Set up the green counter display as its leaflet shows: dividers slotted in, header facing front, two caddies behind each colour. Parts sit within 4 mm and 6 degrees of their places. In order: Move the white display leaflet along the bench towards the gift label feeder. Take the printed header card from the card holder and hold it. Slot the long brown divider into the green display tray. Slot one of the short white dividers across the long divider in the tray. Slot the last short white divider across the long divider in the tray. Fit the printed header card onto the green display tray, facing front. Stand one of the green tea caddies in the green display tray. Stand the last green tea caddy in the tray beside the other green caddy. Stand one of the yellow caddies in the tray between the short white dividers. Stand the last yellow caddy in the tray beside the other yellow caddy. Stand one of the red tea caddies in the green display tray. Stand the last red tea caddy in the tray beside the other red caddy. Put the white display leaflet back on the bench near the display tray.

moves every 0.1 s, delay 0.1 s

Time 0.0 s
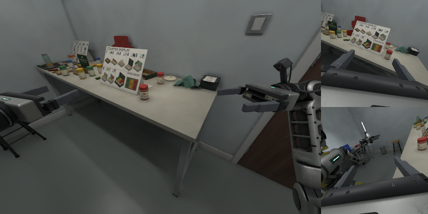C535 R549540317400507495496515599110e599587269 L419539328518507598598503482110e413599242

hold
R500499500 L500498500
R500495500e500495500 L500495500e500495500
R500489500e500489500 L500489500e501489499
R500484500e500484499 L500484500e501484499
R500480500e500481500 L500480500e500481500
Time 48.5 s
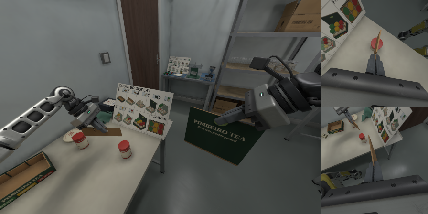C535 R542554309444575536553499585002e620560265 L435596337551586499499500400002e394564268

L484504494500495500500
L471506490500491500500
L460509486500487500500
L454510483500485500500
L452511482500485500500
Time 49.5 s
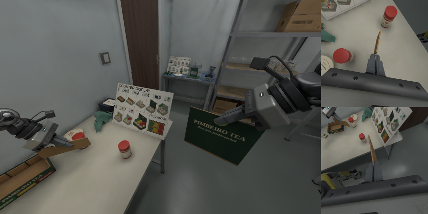C535 R542554309444575535553500585002e620560265 L394606321547586523544500410002e376559236

L451512482500484500500
L450512482500484501500
L450511482500485501500
L450511482500485500500
L451511482500484500500
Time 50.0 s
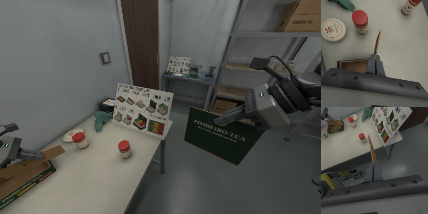C535 R542554309444575536553500585002e620560265 L369611312539586534566500425002e374554226

L453511482500485500500
L456510483500487501500
L467508488500490501500
L479505493499493500500
L490502497
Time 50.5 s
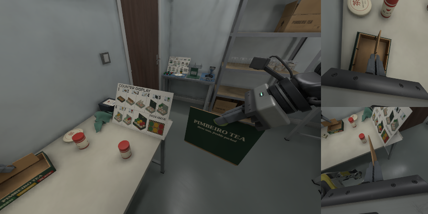C535 R542554309444575536553499585002e620560265 L344617302528586543584500445002e373554224

L498501499500499500500
hold
hold
L501500501
L502500502
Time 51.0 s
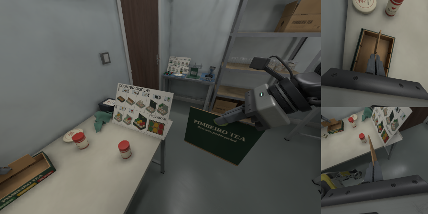C535 R542554309444575536553499585002e620560265 L342617301527586544585500447002e373554224

L504500504500501500500
L505501506
L507501507500501500500
L507501507500501500500
L506502507500502500500
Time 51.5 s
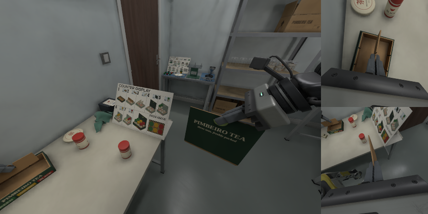C535 R542554309445575536553499585002e620560264 L345618304528586543584500446002e374555225

L505504506
L503506503
L502507501
L501506500
L500504500
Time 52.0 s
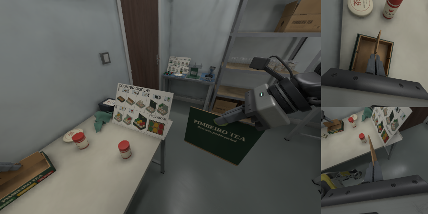C535 R542554309444575536553499585002e620560265 L347620306529586543583500444002e374557227

hold
hold
hold
L500501500
L500503500
L500505500
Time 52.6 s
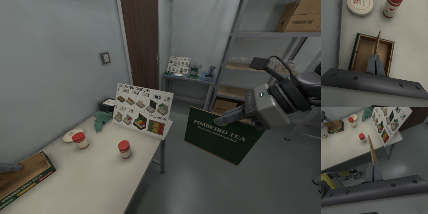C535 R542554309444575536553499585002e620560265 L347622306529586543583500444002e375558228

L500506500
L500507500
L500500500499500500500
hold
L500499500499500501500
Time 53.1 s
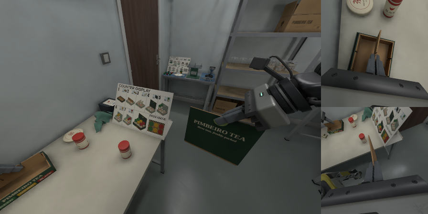C535 R542554309445575536553499585002e620560264 L347622306529585543583500444002e375558228

hold
L500500500
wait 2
L500498500
L500496500
L500495500
